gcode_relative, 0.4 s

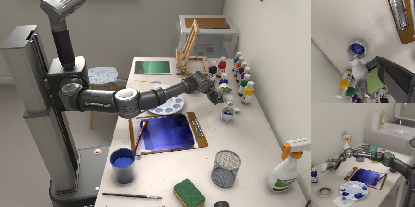R 748 -166 846, 96 27 -8, -13 17 -98, 36, tips 16 23 113, 25 77 114, 7 74 114, -11 74 111, -28 72 99. Camera 260 -998 1488, 14 78 -61, 98 -18 0

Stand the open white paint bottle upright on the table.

G91 G1 X0.3 Y3.5 Z-3.0 A-13.3 B1.9 C-0.2 S21.6
